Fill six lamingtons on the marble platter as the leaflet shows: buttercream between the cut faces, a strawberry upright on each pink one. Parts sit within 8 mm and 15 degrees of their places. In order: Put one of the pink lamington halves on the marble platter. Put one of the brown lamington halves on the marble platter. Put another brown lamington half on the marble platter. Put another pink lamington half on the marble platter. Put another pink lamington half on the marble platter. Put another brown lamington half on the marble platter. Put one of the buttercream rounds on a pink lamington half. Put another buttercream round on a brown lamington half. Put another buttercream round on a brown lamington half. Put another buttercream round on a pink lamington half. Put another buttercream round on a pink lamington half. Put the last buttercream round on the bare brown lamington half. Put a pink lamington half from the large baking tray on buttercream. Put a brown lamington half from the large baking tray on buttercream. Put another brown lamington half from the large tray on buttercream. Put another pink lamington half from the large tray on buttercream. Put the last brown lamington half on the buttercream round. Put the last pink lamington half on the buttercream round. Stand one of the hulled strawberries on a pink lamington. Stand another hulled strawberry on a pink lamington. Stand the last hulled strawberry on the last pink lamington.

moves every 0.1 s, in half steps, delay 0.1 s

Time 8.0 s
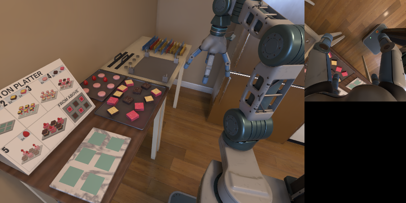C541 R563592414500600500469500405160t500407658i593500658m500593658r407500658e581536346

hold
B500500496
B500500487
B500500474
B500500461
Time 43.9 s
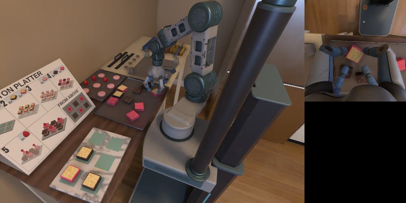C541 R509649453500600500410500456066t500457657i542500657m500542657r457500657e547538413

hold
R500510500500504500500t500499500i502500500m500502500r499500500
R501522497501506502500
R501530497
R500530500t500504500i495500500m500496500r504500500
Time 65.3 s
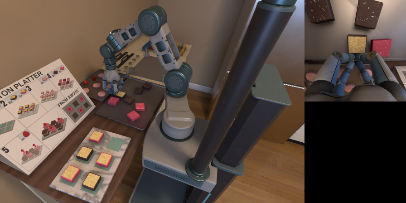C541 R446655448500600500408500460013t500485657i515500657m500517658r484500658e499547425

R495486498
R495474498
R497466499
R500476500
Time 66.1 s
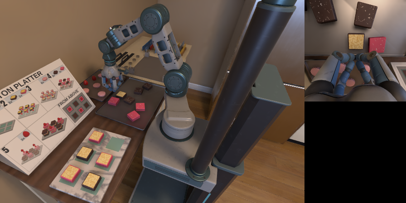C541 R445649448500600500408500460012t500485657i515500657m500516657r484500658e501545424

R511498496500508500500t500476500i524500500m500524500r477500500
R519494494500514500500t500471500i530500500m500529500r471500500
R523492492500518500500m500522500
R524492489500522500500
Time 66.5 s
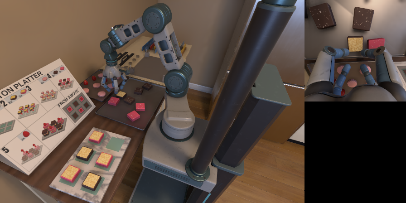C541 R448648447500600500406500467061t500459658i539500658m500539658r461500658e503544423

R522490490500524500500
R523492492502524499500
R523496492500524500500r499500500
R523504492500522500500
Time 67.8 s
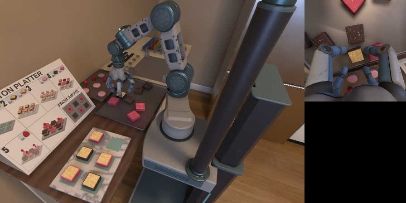C541 R457649443500600500400500495075t500453658i547500658m500547658r454500658e511541421

R502532499t500505500i495500500m500494500r505500500
R500522500
R500510500t500505500i495500500m500494500r505500500
R500502500t500505500i495500500m500494500r505500500
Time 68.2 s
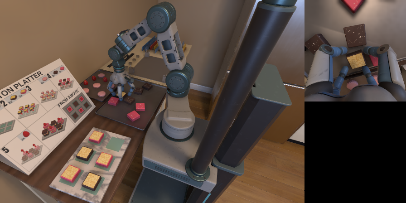C541 R458655443501600500400501496067t500457658i544500658m500543658r457500658e507543422

Rt500505500i495500500m500494500r505500500
Rt500505500i495500500m500494500r505500500
Rt500505500i495500500m500494500r505500500
Rt500505500i495500500m500494500r505500500
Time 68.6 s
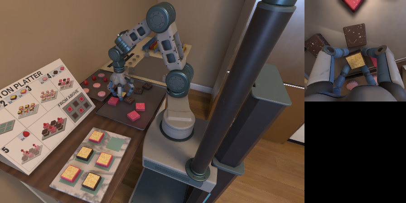C541 R458656443500600500400500496055t500463658i538500658m500537658r462500658e507543422

Rt500500499i495500500m500499500r505500500
Rt500502499i498500499m500496499r502500499
Rt500505498i493500498m500492497r507500498
Rt500508498i491500497m500488496r510500497
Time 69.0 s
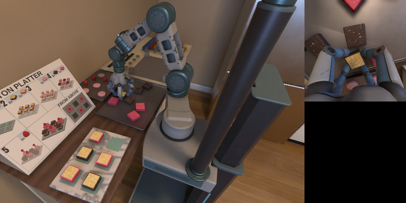C541 R458656443500600500400500496052t500464657i535500658m500535658r465500658e507543422

Ri491500497m500490496r509500497
Rm500492497
R500494500
R500484500
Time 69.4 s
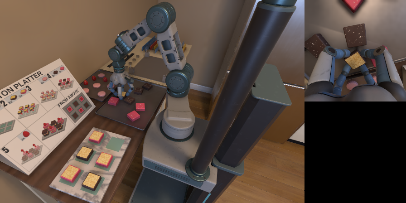C541 R458656443500600500400500496045t500467657i533500657m500531657r468500657e507543422

R501468493
R500450479
R501446452500502500500
R504458420
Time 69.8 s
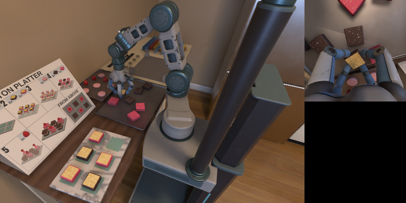C541 R458649441500600500400500496044t500468657i533500657m500531657r468500657e511540420

R504472400499502498500
R503482391497502499500
R504490388497504499500
R506494387
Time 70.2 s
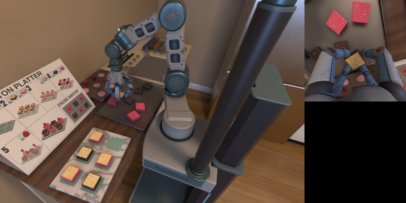C541 R458642422500600500400500497044t500468657i533500657m500531656r469500656e518537413

R504496388500504500500
R504500388
R504502388497502499500
R504504388497502499500
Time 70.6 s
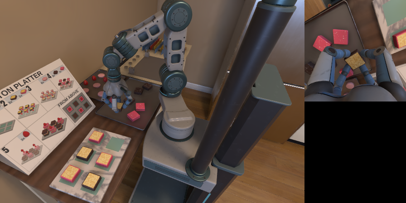C541 R460642398500600501400500500044t500468657i533500657m500530656r469500656e519536409

R502506389497504499500e470504475
R504508388
R506512391500502500500
R502514396498502501500
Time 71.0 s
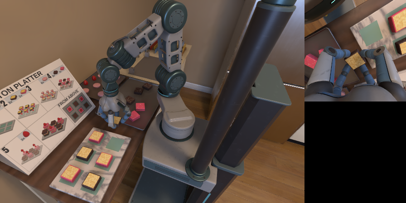C541 R461643375500600500400500503044t500468657i533500657m500531657r468500657e512537404

R502512417
R505508447
R502504474
R500502491
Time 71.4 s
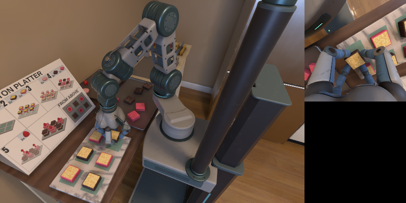C541 R461645357500600500400500504044t500468657i533500657m500531657r468500657e504538397

Ri492499497m501494498r506499498
hold
hold
R501504502500508500500i493499498r506499498
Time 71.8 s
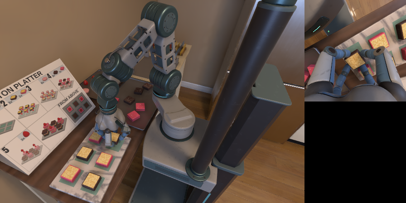C541 R461646356500600499400500504044t500468657i532500657m500531657r468500657e504538397

R501510502502514499500
R501516502502514499500
R500520500500510500500i493499498r506499498
R500528500i493499498m501494499r506499498
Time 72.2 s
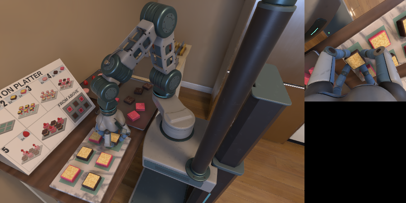C541 R461647356500600500401500511045t500468657i533500657m500531657r468500657e503538396

R500530500t500503499i494499498m501495499r505499498
R500522500t500501500i498500500m500498500r502500500
R500510500500500500500t500499500i501500500m500501500r499500500
Rt500497500i503500500m500503500r497500500
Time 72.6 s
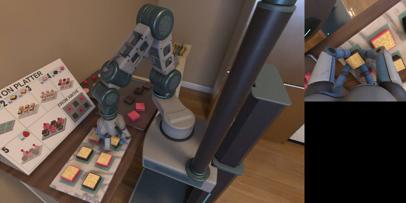C541 R461653356500600500401500513045t500468657i533500657m500532657r468500657e500540394

R500502500t500495500i505500500m500505500r495500500
Rt500493500i507500500m500507500r493500500
Ri505500500
Rm500504500
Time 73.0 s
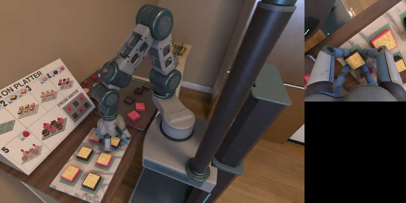C541 R461654356500600500401500513055t500462657i538500657m500536657r463500657e500540393

R500492500
R500482500
R498468505
R497450515
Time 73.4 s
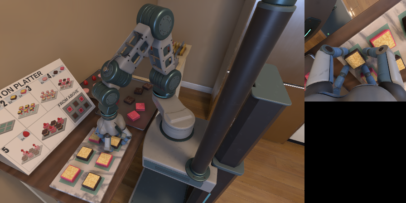C541 R462652357500600500401500513062t500459657i540500657m500540657r460500657e501539394

R491450542
R482468579
R475488603i498500500m500498499r501500500
R472496610t500504500i493500499m500493499r506500499
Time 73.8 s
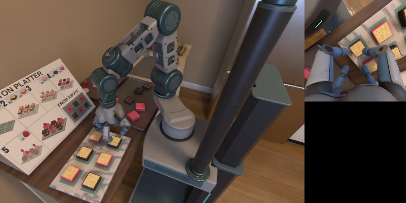C541 R459643365500600500401500513062t500459657i541500657m500540657r460500657e507537401

R469500609t500500501i499500500m500498500r501500500
R467502610t500503500i495500499m500494499r505500499
R465502609t500501500i499500500m500499500r501500500
R462502608t500504499i494500499m500495499r506500499
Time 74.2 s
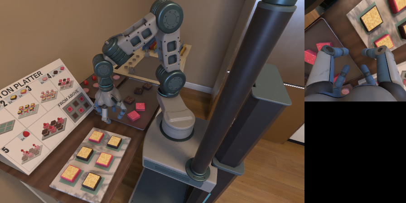C541 R453643388501600499401501513057t500461657i537500657m500536657r463500657e510537406

R459504607503498501500t500500501i502500501m500503501r498500501
R458506606
R454506603t500499500
R453506604e463524532
